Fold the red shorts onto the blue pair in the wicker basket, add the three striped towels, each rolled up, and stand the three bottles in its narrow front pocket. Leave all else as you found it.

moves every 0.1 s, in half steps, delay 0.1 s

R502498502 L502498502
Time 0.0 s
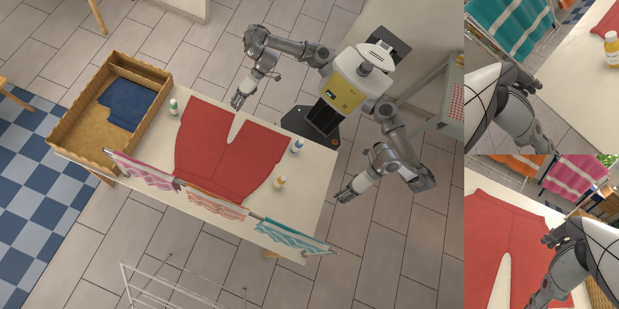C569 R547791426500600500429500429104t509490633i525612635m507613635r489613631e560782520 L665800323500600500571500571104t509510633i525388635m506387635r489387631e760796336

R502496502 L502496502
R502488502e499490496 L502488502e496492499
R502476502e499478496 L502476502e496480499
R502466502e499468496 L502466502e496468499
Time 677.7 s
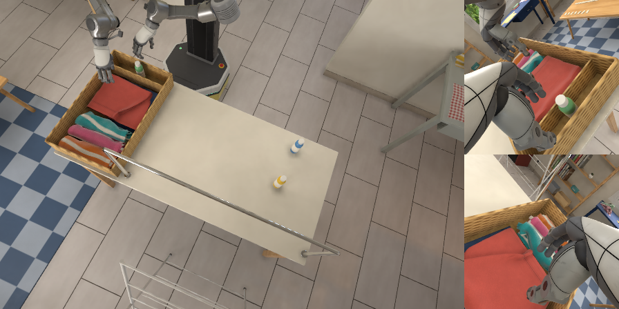C569 R387798453500600500501500400061t512512634i525590635m507590635r489590631e356718556 L419800498500600500571500570062t512488634i525410636m507410635r488409631e519718493

R539506479500496500500e538514471 L519498511500506500500e514494502
R524502489498498500500e527506482 L511498506
Re511508492
hold
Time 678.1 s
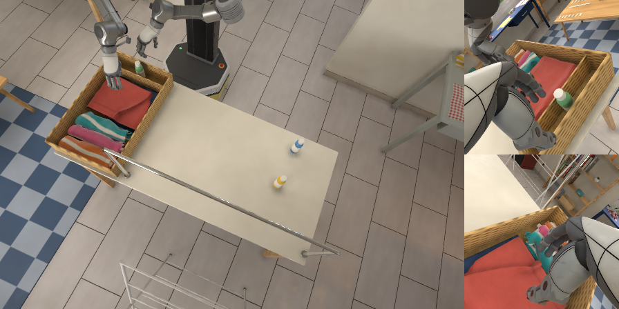C569 R394800448500600500504500400061t512512634i525590635m507590635r489590631e361719552 L422800499499600500574501568062t512488634i525410636m507410635r488409631e522717494

hold
hold
hold
hold
R501498504 B500503500
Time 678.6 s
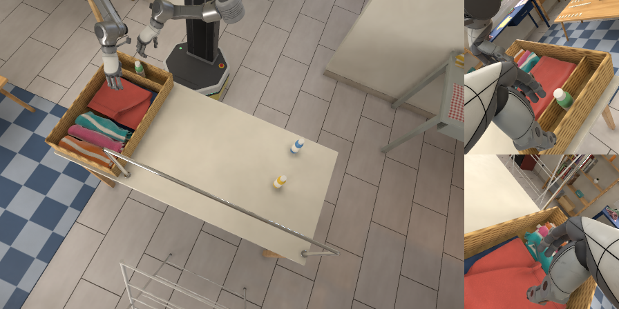C569 R394800448500600500504500400061t512512634i525590635m507590635r489590631e361719552 L422800499499600500574501568062t512488634i525410636m507410635r488409631e522717494

B501508500
B502514500
B502519500
B502523500
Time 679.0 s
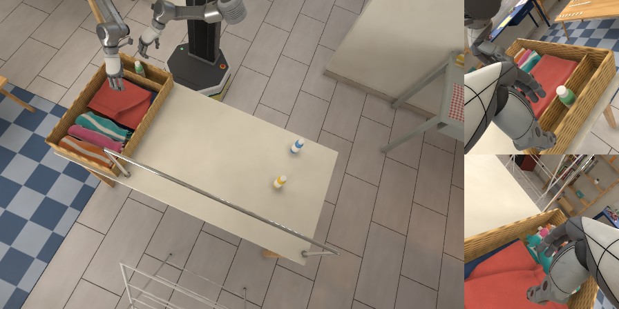C569 R398800446500600500504500400061t512512634i525590635m507590635r489590631e366719550 L426800497500600500574500568062t512488634i525410636m507410635r488409631e526717491

B503528500
B503533500
B503537499
B504541500
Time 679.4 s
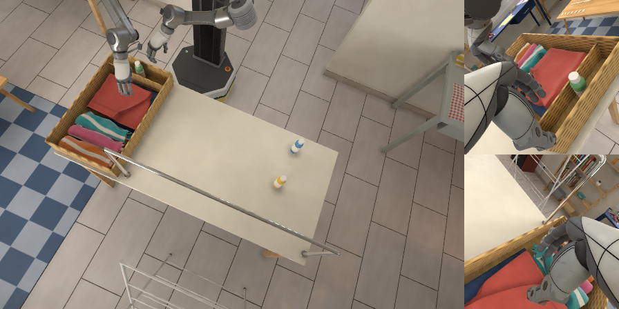C569 R411800439500600500504500400061t512512634i525590635m507590635r489590631e378719543 L439800490500600500574500568062t512488634i525410636m507410635r488409631e539717484

B505546500
B505549500
B505553500
B506557500
